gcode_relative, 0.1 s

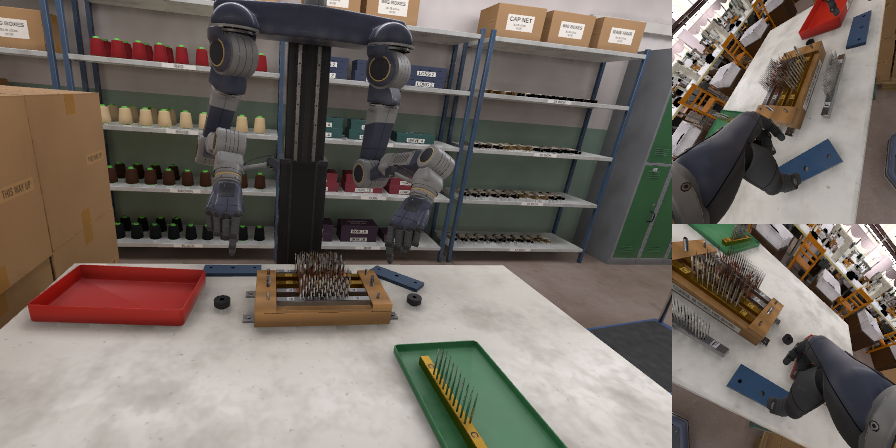R 370 -185 78, 0 1 -100, 100 1 0, 37, tips 15 11 125, 15 83 125, 6 44 74, -10 40 65, -22 39 59. L 403 194 74, 0 0 -100, -73 68 0, 37, tips 15 -11 124, 15 -83 125, 7 -43 74, -10 -41 65, -22 -39 58. Base. Camera 1179 -99 417, -93 17 -33, 15 99 8

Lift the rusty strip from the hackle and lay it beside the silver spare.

T1 G91 G1 X18.2 Y11.8 Z7.5 A1.4 B-0.2 C0.5 S37.3
T2 G91 G1 X14.4 Y-12.3 Z8.5 A-1.1 B0.5 C4.4 S37.0
